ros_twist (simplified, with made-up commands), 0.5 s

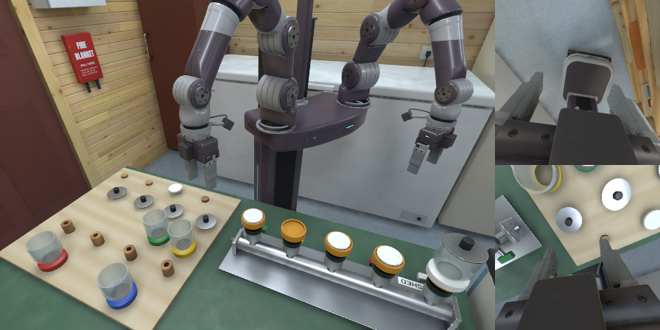R 165 -499 142, 3 -3 -100, -95 -31 -2, 61. L 392 133 95, 0 0 -100, 0 -100 0, 94. Base. Camera 695 -672 537, -72 42 -54, 51 86 -2

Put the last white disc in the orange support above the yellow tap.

right_twist: {linear: {x: -0.234, y: -0.061, z: -0.111}, angular: {x: -0.07, y: 0.00, z: -0.69}}
right_gripper: {position: 0.061}
left_twist: {linear: {x: -0.001, y: -0.001, z: 0.000}, angular: {x: 0.00, y: 0.00, z: 0.00}}
left_gripper: {position: 0.094}
cmd_vel: {linear: {x: 0.000, y: 0.000}, angular: {z: 0.000}}
